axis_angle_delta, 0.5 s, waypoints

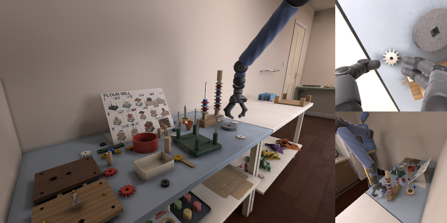R -90 -934 47, 1 1 -100, 100 2 1, 51, tips 0 -37 161, 15 36 162, -15 36 162. Base. Camera 608 9 376, -19 -95 -25, -98 20 -1

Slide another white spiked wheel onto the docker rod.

position: 0.0 -0.1 -0.6; rotation: -0.91 0.40 0.11 0.3; index: 0.0 0.0 0.0; middle: 0.0 0.0 0.0
base: 0.0 0.0 0.0
